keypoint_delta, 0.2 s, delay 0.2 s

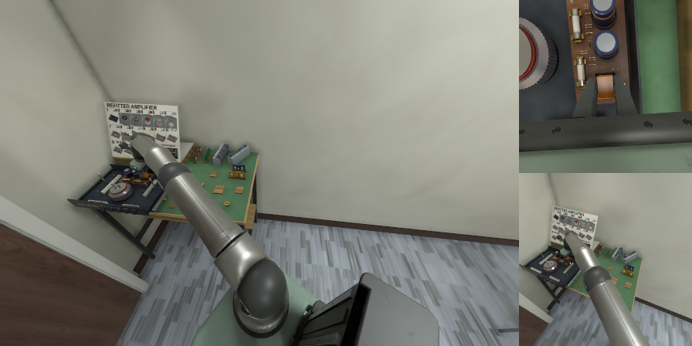R -602 627 639, -41 91 6, 14 0 99, 20. Camera 688, 0 70 71, 100 0 0

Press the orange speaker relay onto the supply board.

R500498501501500488503500510
